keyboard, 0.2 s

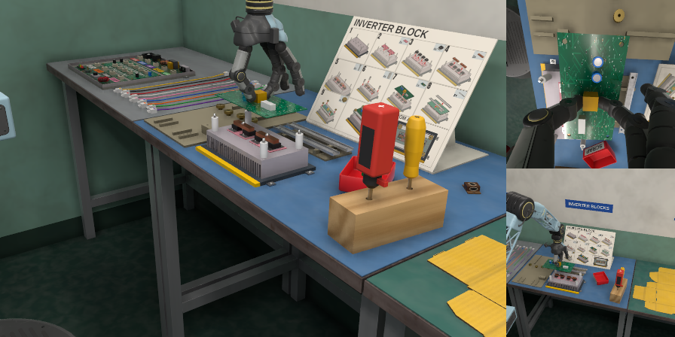R 13 333 1224, 0 100 1, 83 0 55, 19, tips 0 -23 175, 30 95 176, 0 20 177, -30 95 176. Base. Camera 457, 0 40 92, 100 0 0

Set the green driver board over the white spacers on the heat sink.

> a5 f1 s46 x15
